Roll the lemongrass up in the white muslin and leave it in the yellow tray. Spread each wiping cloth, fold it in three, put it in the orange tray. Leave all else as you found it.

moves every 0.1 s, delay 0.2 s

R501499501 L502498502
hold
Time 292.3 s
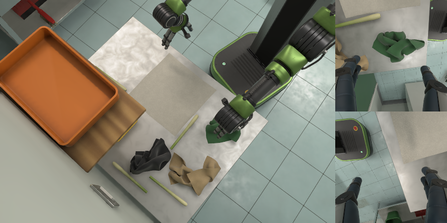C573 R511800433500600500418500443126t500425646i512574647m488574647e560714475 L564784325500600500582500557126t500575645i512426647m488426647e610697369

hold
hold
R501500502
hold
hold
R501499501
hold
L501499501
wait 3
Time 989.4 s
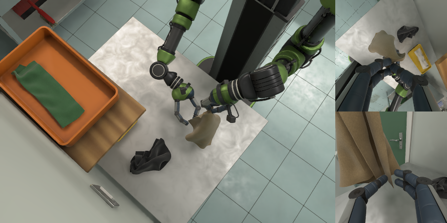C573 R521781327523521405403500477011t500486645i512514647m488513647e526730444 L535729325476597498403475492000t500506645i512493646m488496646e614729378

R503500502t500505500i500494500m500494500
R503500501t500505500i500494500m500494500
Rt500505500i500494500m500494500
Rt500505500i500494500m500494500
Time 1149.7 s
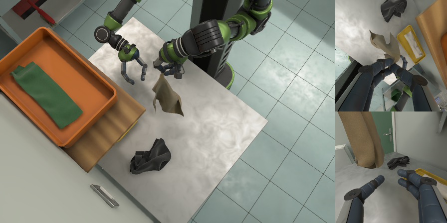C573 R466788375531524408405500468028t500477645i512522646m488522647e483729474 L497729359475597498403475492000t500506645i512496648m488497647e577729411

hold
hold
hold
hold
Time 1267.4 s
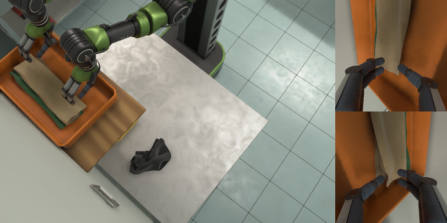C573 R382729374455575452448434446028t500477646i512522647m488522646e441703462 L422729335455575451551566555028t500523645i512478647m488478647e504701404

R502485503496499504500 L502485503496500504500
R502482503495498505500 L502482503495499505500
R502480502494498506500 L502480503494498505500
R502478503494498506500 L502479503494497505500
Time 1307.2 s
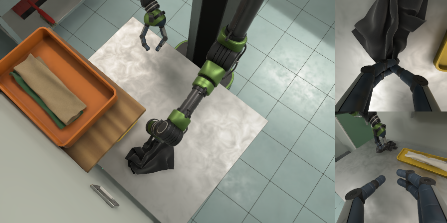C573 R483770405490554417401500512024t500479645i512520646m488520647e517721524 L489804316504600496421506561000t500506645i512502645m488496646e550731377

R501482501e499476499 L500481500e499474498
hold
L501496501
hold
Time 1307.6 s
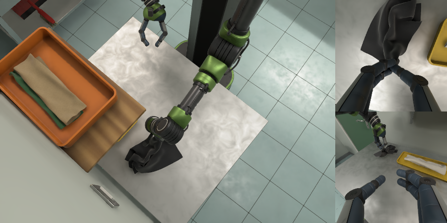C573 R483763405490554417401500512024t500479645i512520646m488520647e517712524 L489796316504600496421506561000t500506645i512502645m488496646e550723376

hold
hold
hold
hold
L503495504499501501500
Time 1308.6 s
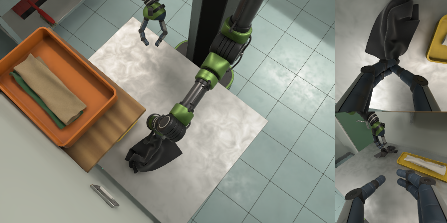C573 R483762405490554417401500512024t500479645i512520646m488520647e517712524 L491793319501600495422504563000t500506645i512502645m488496646e554725382

L511473517497505506500
L511473516497505505500
L509471517495507506500
L508470517493509506500
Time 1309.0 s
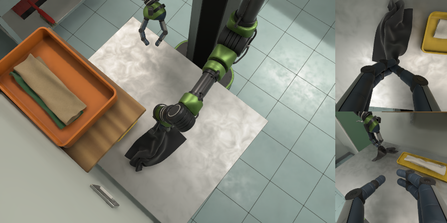C573 R483762405490554417401500512024t500479645i512520646m488520647e517712524 L495784325494599491426501567000t500506645i512502645m488496646e560728390

L507468518492510506500t500477486
L505467518491510506500
L503466519491510506500
L501466519491511506500
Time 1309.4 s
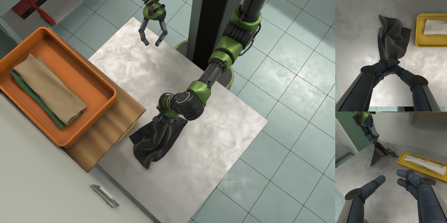C573 R483762405490554417401500512024t500479645i512520646m488520647e517712524 L498773330485598484433502574000t500506644i512502645m488496646e566729398

L500466519492511506500
L499467518492511506500
L499467518491510507500
L499468519490511507500
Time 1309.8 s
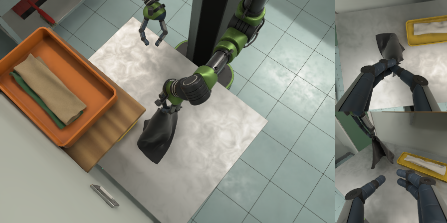C573 R483762405490554417401500512024t500479645i512520646m488520647e517712524 L498761336475594476442506582000t500506644i512502645m488496646e570730404

L498469519489512505500
L497470518488514504500
L497471517487514503500
L496473517487515503500
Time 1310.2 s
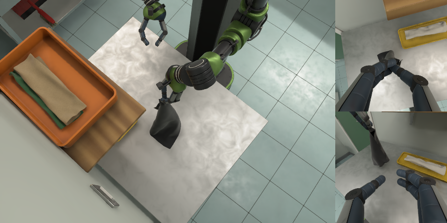C573 R483762405490554417401500512024t500479645i512520646m488520647e517712524 L497750342465588469453512588000t500506644i512502645m488496647e573729409

L495473518486515502500
L495474518486515502500
L494474518485515502500
L494476517486515502500
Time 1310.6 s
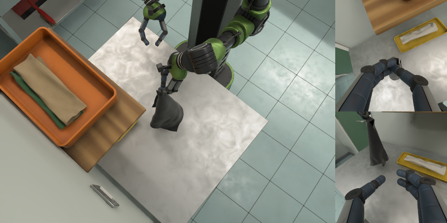C573 R483762405490554417401500512024t500479645i512520646m488520647e517712524 L495741348456581462469526591000t500506644i512502645m488496647e576729412

L494480514488513502500
L496486510492509502500
L498492506496505501500
hold
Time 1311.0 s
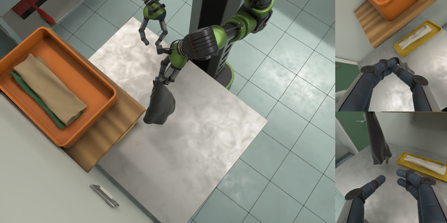C573 R483762405490554417401500512024t500479645i512520646m488520647e517712524 L493733354447574458483540590000t500505644i512502645m488496647e578729413

L500498501499501500500
hold
hold
hold
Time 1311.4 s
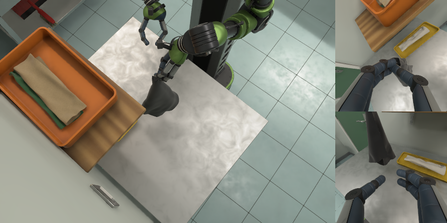C573 R483762405490554417401500512024t500479645i512520646m488520647e517712524 L492731354446572457486542590000t500505644i512502645m488496647e578729413

hold
hold
hold
hold
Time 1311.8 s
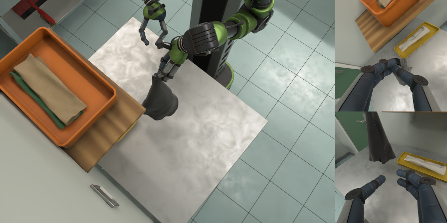C573 R483762405490554417401500512024t500479645i512520646m488520647e517712524 L492731355445572457486542589000t500505644i512502645m488496647e578729413

hold
hold
hold
hold
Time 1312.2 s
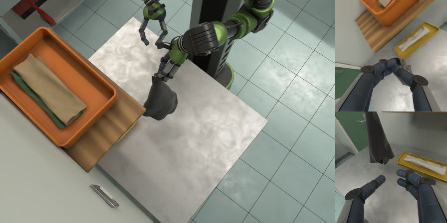C573 R483762405490554417401500512024t500479645i512520646m488520647e517712524 L492731354445572457486542589000t500505644i512502645m488496647e578729413

hold
hold
hold
hold
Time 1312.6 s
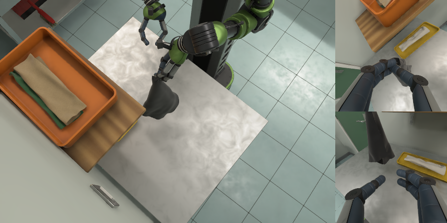C573 R483762405490554417401500512024t500479645i512520646m488520647e517712524 L492731354445572457486542589000t500505644i512502645m488496647e578729413

hold
hold
hold
hold
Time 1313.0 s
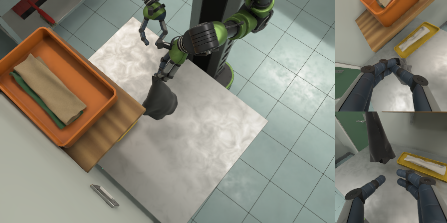C573 R483762405490554417401500512024t500479645i512520646m488520647e517712524 L492731354445572457486542589000t500505644i512502645m488496647e578729413

hold
hold
hold
hold
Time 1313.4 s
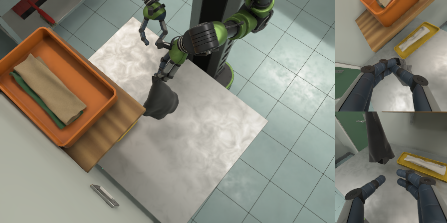C573 R483762405490554417401500512024t500479645i512520646m488520647e517712524 L492731354445572457486542589000t500505644i512502645m488496647e578729413

hold
hold
hold
hold
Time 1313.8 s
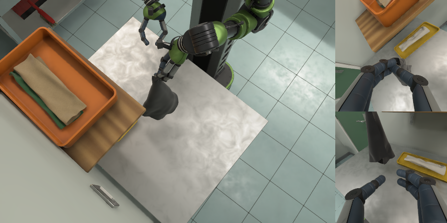C573 R483762405490554417401500512024t500479645i512520646m488520647e517712524 L492731354445572457486542589000t500505644i512502645m488496647e578729413

hold
hold
hold
hold
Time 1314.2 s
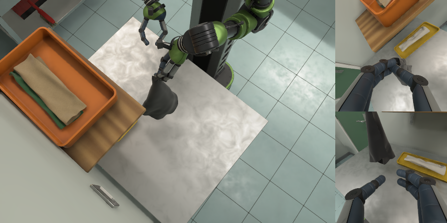C573 R483762405490554417401500512024t500479645i512520646m488520647e517712524 L492731354445572457486542589000t500505644i512502645m488496647e578729413

hold
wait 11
R502505496499501500500t500498500i500502500m500502500
R505511491497501501500
R509520485495502501500
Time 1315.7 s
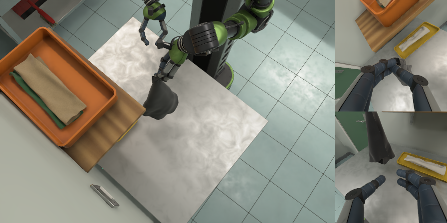C573 R484763405489554417401500512025t500479645i512520646m488520647e517712524 L492731354445572457486542589000t500505644i512502645m488496647e578729413

R511526480493503501500
R513530477492504501500
R513531475492505502500
R513531474491505502500 L500500500
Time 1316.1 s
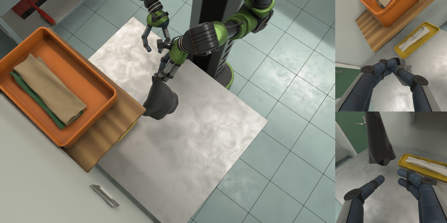C573 R487771398486548413401499515028t500477645i512522646m488522647e505715526 L492731355445572457486542589000t500505644i512502645m488496647e578729413

R513530473491505502500
R512527473491504502500
R511524473492504502500
R510521475493504502500
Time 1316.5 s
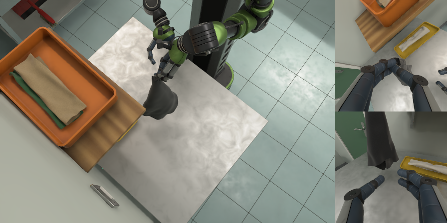C573 R491781388480537409402499521028t500477645i512522646m488522647e491720519 L492731354446572457486542589000t500505644i512502645m488496647e578729413

R508518477494504501500
R507516477495503501500
R506514477495503501500
R506512476494503501500
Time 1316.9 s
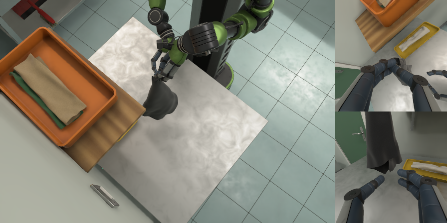C573 R493787380475530408403499526028t500477645i512522646m488522647e486725508 L492731354446572457486542589000t500505644i512502645m488496647e578729413

R505511476494503501500
R504508480495502501500
R502505485496502501500
hold
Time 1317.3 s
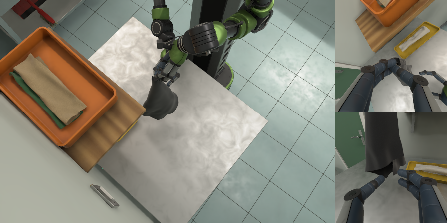C573 R495791371472523407404500529028t500477645i512522646m488522647e485728497 L492731354446572457486542589000t500505644i512502645m488496647e578729413

hold
hold
hold
hold
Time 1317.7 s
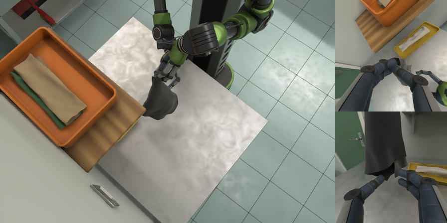C573 R495792369471521407405500530028t500477645i512522646m488522647e486728495 L492731354445572457486542589000t500505644i512502645m488496647e578729413

hold
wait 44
R499500498
R497500496
R494500493
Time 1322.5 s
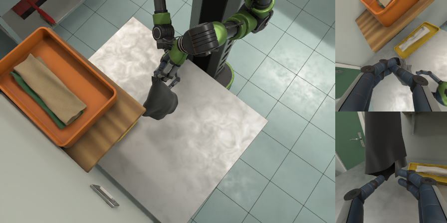C573 R495792369471521407405500530028t500477645i512522646m488522647e486728495 L492731354445572457486542589000t500505644i512502645m488496647e578729413

R492501491
R491501489
R491501489
R491501490
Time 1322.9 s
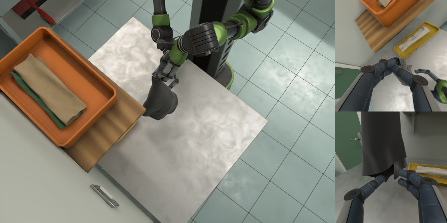C573 R493792366471521407405500530028t500477645i512522646m488522647e487729492 L492731354445572457486542589000t500505644i512502645m488496647e578729413

R491500489
R490501489
R490501490
R492500492
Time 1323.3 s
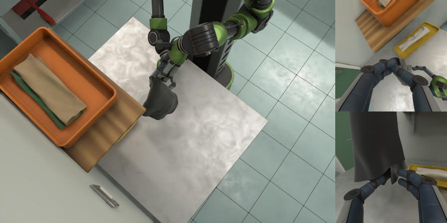C573 R489792362471521407405500530028t500477645i512522646m488522647e488729488 L492731354445572457486542589000t500505644i512502645m488496647e578729413

R495500494
hold
R499500499
hold
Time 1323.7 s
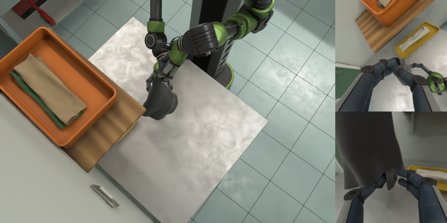C573 R487793359471521407405500530028t500477645i512522646m488522647e488729486 L492731354445572457486542589000t500505644i512502645m488496647e578729413

hold
hold
hold
hold
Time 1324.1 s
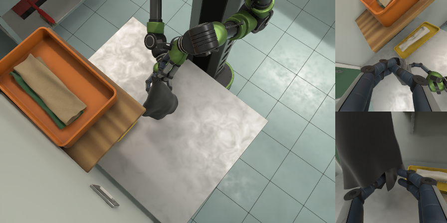C573 R486793359471521407405500530028t500477645i512522646m488522647e488729485 L492731354445572457486542589000t500505644i512502645m488496647e578729413

R500499502
hold
hold
R501499501
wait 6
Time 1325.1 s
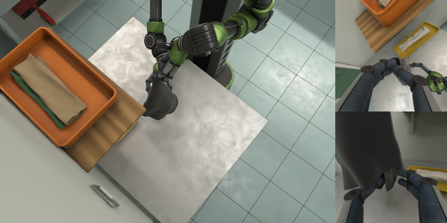C573 R486793359471521407405500530028t500477645i512522646m488522647e488729486 L492731354445572457486542589000t500505644i512502645m488496647e578729413

hold
hold
hold
hold
hold
Lt500478487
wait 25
R500499501t500504500i500496500m500494500
hold
Rt500504500i500496500
R500499501t500504500i500496500m500494499
R499499501t500504500i500496500m500494500
Rt500504500i500496500m500495500
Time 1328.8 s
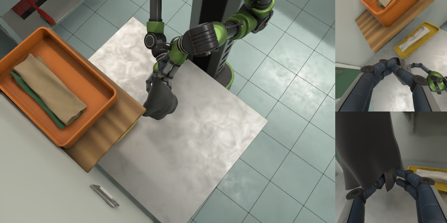C573 R486793359471521407405500530018t500482645i512517646m488516647e488729486 L492731354445572457486542589000t500505644i512502645m488496647e578729413

Rt500504500i500495500m500495500
R500499501t500504500m500495500
Rt500504500i500495500m500495500
Rt500504500i500495500m500495500
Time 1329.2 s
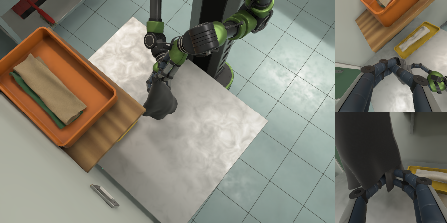C573 R486793359471521407405500530007t500487645i512512646m488509647e488729486 L492731354445572457486542589000t500505644i512502645m488496647e578729413

R500500501t500504500i500495500m500495500
Rt500504500i500495500m500494500
Rt500505500i500495500m500494499
R500499501t500502500i500494500
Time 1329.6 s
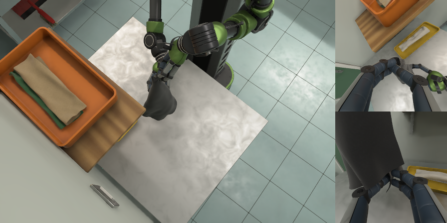C573 R486793359471521407405500530000t500489646i512508647m488506648e488729486 L492731354445572457486542589000t500505644i512502645m488496647e578729413

Rt500501499i500493499
Rt500508497i500494497m500493497
Rt500518492i500488493m500486493
Rt500526486i500482490m500479489
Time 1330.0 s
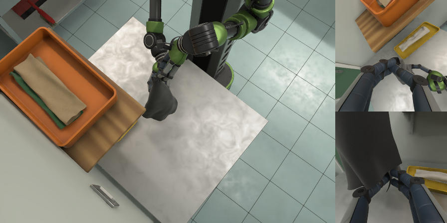C573 R485793360471521407405500530000t500488647i512505648m488505648e488729486 L492731354445572457486542589000t500505644i512502645m488496647e578729413

Rt500528484i500479489m500476487
hold
hold
hold
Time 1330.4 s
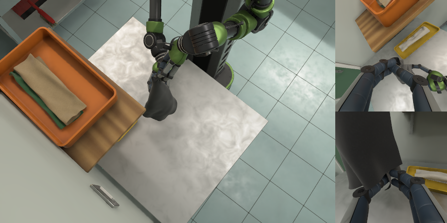C573 R485793360471521407405500530000t500489646i512504647m488506648e488729486 L492731354445572457486542589000t500505644i512502645m488496647e578729413

hold
hold
hold
hold
hold
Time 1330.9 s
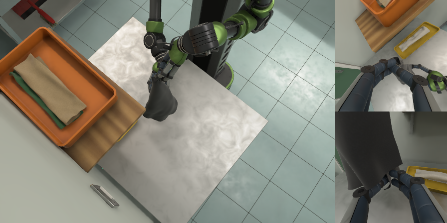C573 R485793360471521407405500530000t500489646i512504647m488506648e488729486 L492731354445572457486542589000t500505644i512502645m488496647e578729413

hold
hold
hold
hold
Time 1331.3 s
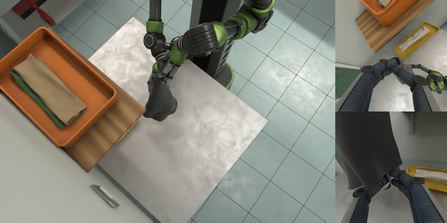C573 R485793360471521407405500530000t500489646i512504647m488506648e488729486 L492731354445572457486542589000t500505644i512502645m488496647e578729413

hold
hold
hold
hold
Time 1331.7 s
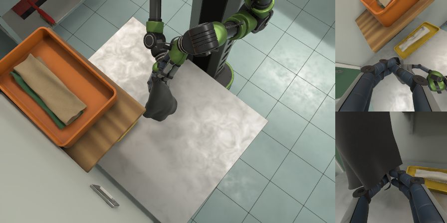C573 R485793360471521407405500530000t500489646i512504647m488506648e488729486 L492731354445572457486542589000t500505644i512502645m488496647e578729413

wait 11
R497498503502499502500 L501500500498501500500
R493497506504498504500 L502501499496502500500
R487496510507497507500 L502503497494504499500
R482494513510497510500 L502504496492505498500
R479492514512497511500 L502505495491505498500
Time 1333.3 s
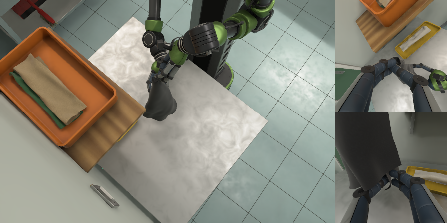C573 R483792361472524407404495528000t500489646i512504647m488506648e489729489 L493732354445571456488546588000t500505644i512502645m488496647e579729414

R478492515512497512500 L502505495491505497500
R478492514512497512500 L502506495491505497500
R478492514513497512500 L502507495492505497500
R479490513513497512500 L502508495492505497500
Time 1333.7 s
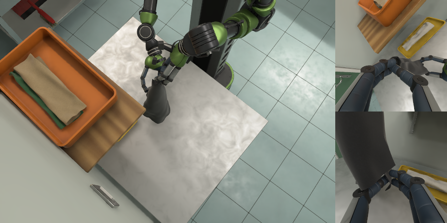C573 R476790366472533410405479522000t500489646i512504647m488506648e491728495 L493734351444567452495555583000t500505644i512502645m488496647e580729414

R479490513513496512500 L501508495492505496500
R480489513513496512500 L501509496492505496500
R480489513513497512500 L500509496492505496500
R480488512513497512500 L500510496492505496500
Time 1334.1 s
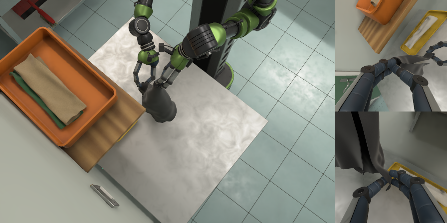C573 R469786370471542414408463513000t500489646i512504646m488506648e494727498 L493737349444565449502563578000t500505644i512502645m488496647e581728415

R481488512513497512500 L500510497492505495500
R481487511512496512500 L499510497493505495500
R482487511512496512500 L499511497493505495500
R482486510512496512500 L498512497494505495500
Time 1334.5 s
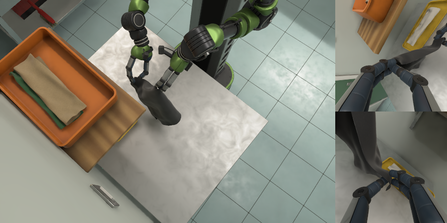C573 R462783374468551420414449502000t500489646i512504646m488506648e495727498 L493740348444563447510569571000t500505644i512502645m488496647e583728415

R483486510513497511500 L498512498494505494500
R484486510513497511500 L497512498494505494500
R484485510513497512500 L497512499494505494500
R484485509513496512500 L497512499495505494500
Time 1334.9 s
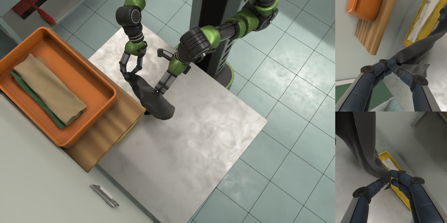C573 R456778378465558426422439490000t500489646i512504646m488506648e495728496 L492745347445563446519573565000t500505644i512502645m488496647e583728415

R485484508513497512500 L497513499495504493500
R485484508513497512500 L496513500495505493500
R486484508512497512500 L495514500495505493500
R486483507512496511500 L495514500496505493500
